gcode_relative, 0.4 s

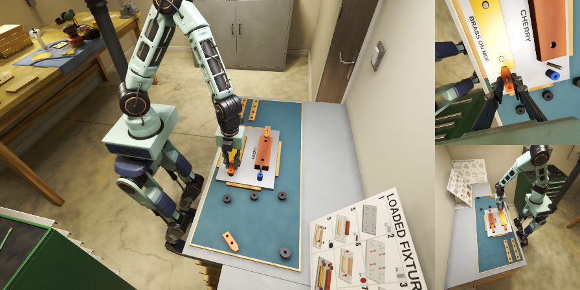R 401 -41 67, 0 0 -100, 100 -1 0, 23. Base. Camera 549 -608 786, -23 66 -72, 96 25 -8

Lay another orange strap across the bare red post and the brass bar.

G91 G1 X0.3 Y-0.1 Z0.6 A0.0 B0.0 C0.0 S36.0
